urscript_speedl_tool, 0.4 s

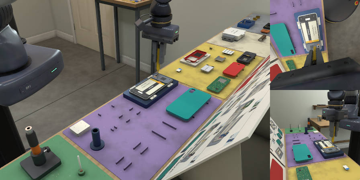R 78 348 717, 0 100 0, -82 0 57, 11. Base. Camera 449, -1 55 83, 100 1 0

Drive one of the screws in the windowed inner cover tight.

speedl(in_tool([0.001, 0.005, 0.000, 0.00, 0.00, -2.20]), a=5)
rq_move(255)
set_base([0.000, 0.000, 0.000])
